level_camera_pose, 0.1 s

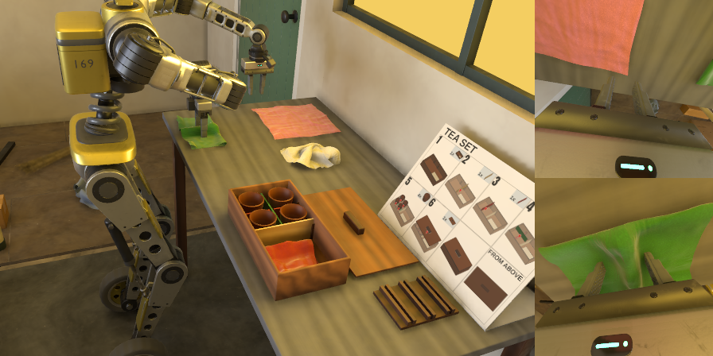R -174 789 1537, 0 100 0, 34 0 -94, 69. L 6 720 1734, 0 100 0, -94 0 -34, 32. Base. Camera 803, 4 53 84, 100 -7 0
R456697634500600500534500406069 L501680684500600500406500466032 B500500500

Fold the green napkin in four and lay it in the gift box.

R456698634500600500534500406068
